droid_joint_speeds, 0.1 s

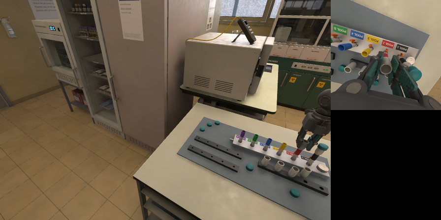R joints 136 62 30 96 -73 -72 -137, 716 -556 149, 1 -3 -100, -38 -93 3, 22. Torso joints 654. Base. Camera 136 11 671, 82 11 -56, 13 -99 0

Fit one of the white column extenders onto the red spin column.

[0.04, 0.02, -0.01, 0.03, -0.01, -0.02, 0.02, 0.88, -0.001, 0.000, 0.000, 0.00]
